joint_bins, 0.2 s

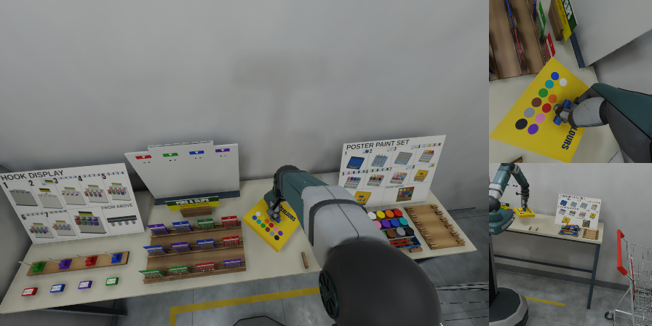R joints -85 43 90 37 -35, 113 543 130, 32 -38 -87, -40 78 -49, 0, tips 45 52 117, 20 46 120, 5 40 64. Torso joints 729. Base. Head 83 52. Camera -51 249 825, 8 62 -78, 99 -12 0

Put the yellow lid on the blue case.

125 126 133 123 102 0 128 128 128 128 128 128 128 128 128 128 128 128 128 128 128
